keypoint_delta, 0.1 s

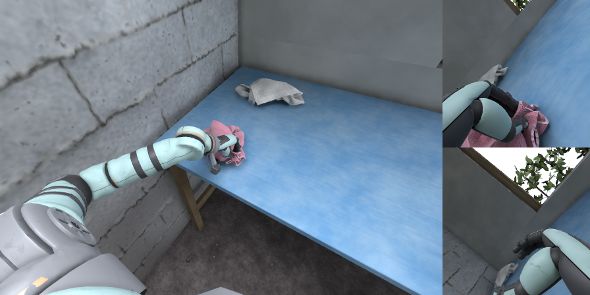R 398 364 98, -71 -17 68, 69 0 72, 56, tips 13 5 104, 18 74 105, 3 73 105. L 0 525 449, 17 97 16, -70 24 -67, 4, tips 15 -34 102, 18 -50 106, 5 -50 104. Base. Head 34 41. Camera 1363, -5 74 67, 100 7 0

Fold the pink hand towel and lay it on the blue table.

R500500500497500497503500504t500500500i500500500m500499500 L501489499502498503496500497t504467479i497529485m499513494
